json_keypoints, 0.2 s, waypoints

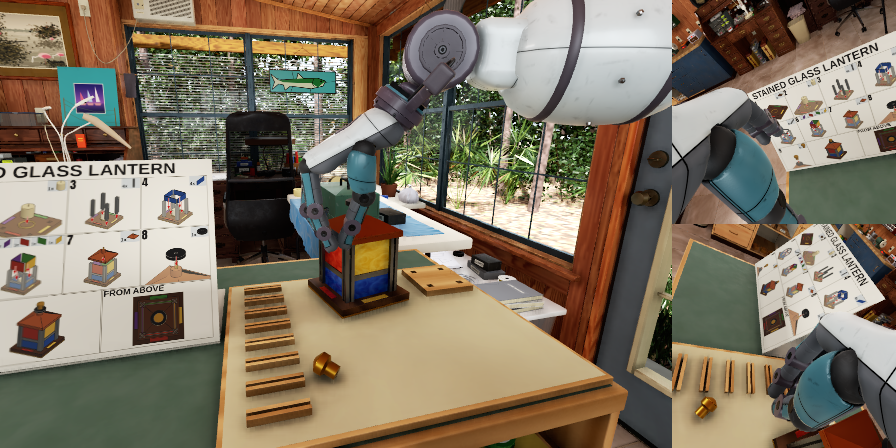R 688 -240 174, 0 0 -100, 73 68 0, 0, tips 22 49 153, 34 65 155, 9 66 154. L 740 171 348, 0 0 -100, -100 0 0, 119, tips 22 14 152, 30 -130 154, 6 -130 154. Base. Camera 319 20 311, 79 -55 -26, -57 -82 0
{"right": {"points": [688.7, -239.8, 294.3, 681.0, -246.4, 174.3, 695.7, -232.8, 174.3], "thumb": [21.6, 49.5, 153.0], "index": [33.9, 64.9, 154.7], "middle": [9.1, 65.6, 154.5]}, "left": {"points": [739.9, 170.8, 467.7, 670.3, 170.7, 347.8, 809.3, 170.8, 347.7], "thumb": [21.5, 13.6, 151.9], "index": [29.9, -129.6, 153.6], "middle": [5.8, -130.1, 154.5]}, "base": [0.0, 0.0, 0.000]}

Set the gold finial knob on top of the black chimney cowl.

{"right": {"points": [670.0, -214.6, 254.3, 661.1, -219.8, 134.3, 677.8, -208.7, 134.3], "thumb": [22.6, 61.5, 149.0], "index": [31.8, 57.9, 152.2], "middle": [8.1, 60.7, 151.8]}, "left": {"points": [738.8, 170.4, 467.8, 669.2, 170.4, 347.9, 808.2, 170.4, 347.8]}, "base": [0.0, 0.0, 0.001]}
